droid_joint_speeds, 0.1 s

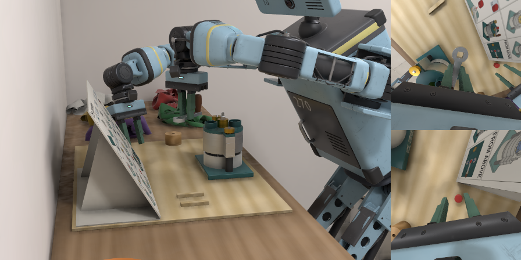R joints 127 21 -109 54 126 -78 96, 640 -144 71, -13 32 -94, 93 36 -1, 38. L joints 136 15 -93 83 105 -93 -75, 532 38 185, 0 0 -100, 60 -80 0, 15. Torso joints 370. Base. Camera 1023 1486 536, -33 -91 -25, -94 34 -1

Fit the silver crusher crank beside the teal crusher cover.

[-0.06, -0.04, 0.00, -0.12, 0.00, 0.00, -0.08, 0.65, 0.32, -0.10, -0.01, 0.56, 0.35, 0.10, 2.14, 1.00, -0.003, 0.000, 0.000, 0.00]
